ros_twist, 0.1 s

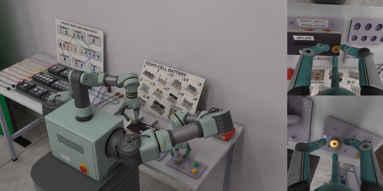R 413 -206 39, 0 0 -100, -17 -99 0, 51, tips 0 -34 146, 29 17 146, -29 17 146. L 446 99 131, 0 0 -100, -53 85 0, 34, tips 0 25 146, 22 -13 146, -22 -13 146. Base. Camera -717 -860 1263, 67 51 -55, 59 -81 -3

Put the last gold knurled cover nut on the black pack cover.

right_twist: {linear: {x: -0.003, y: 0.004, z: 0.000}, angular: {x: 0.00, y: 0.00, z: 0.00}}
right_gripper: {position: 0.052}
right_thumb: {thumb_x: 0.000, thumb_y: 0.000, thumb_z: 0.000}
right_index: {index_x: 0.000, index_y: 0.000, index_z: 0.000}
right_middle: {middle_x: 0.000, middle_y: 0.000, middle_z: 0.000}
left_twist: {linear: {x: 0.000, y: 0.000, z: 0.000}, angular: {x: 0.00, y: 0.00, z: 0.00}}
left_gripper: {position: 0.035}
left_thumb: {thumb_x: 0.000, thumb_y: 0.000, thumb_z: 0.000}
left_index: {index_x: 0.000, index_y: 0.000, index_z: 0.000}
left_middle: {middle_x: 0.000, middle_y: 0.000, middle_z: 0.000}
cmd_vel: {linear: {x: 0.000, y: 0.000}, angular: {z: 0.00}}
